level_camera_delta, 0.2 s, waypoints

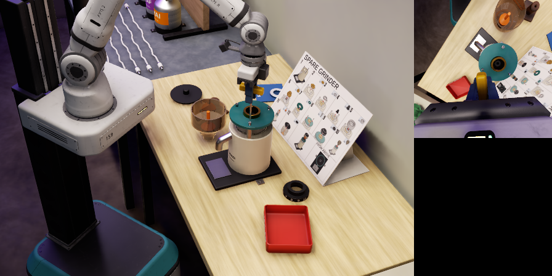R 127 1028 1404, 1 100 0, 40 0 91, 16. Base. Camera 1343, 0 64 76, 100 0 0

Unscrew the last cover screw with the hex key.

R494476521500517500484 B500500500
